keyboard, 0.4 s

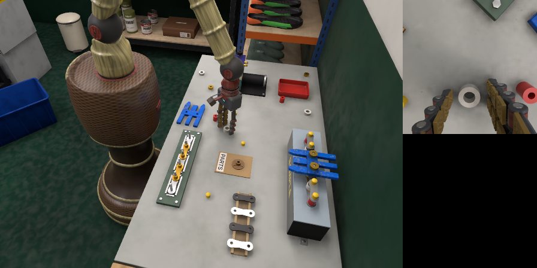R 104 798 822, 0 100 0, -53 0 85, 48. Base. Camera 1623, 0 72 70, 100 0 0

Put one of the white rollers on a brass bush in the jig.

> x47
